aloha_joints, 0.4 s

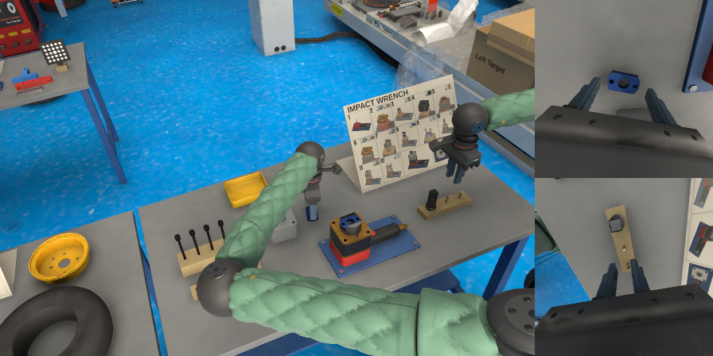R joints 79 60 -85 133 -98 90 -7, 565 -231 133, 0 0 -100, 98 -19 0, 24. L joints 74 38 -85 99 77 -87 -60, 789 133 41, -1 0 -100, -87 50 0, 78. Torso joints 659. Camera 3 675 1035, 66 -33 -67, -52 -85 -9
[1.295, 0.668, -1.483, 1.723, 1.344, -1.516, -1.045, 0.71, 1.371, 1.052, -1.488, 2.316, -1.718, 1.569, -0.119, 0.21, 0.659]

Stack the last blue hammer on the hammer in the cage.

[1.289, 0.669, -1.484, 1.723, 1.332, -1.505, -1.043, 0.71, 1.371, 1.052, -1.488, 2.315, -1.717, 1.568, -0.120, 0.21, 0.659]
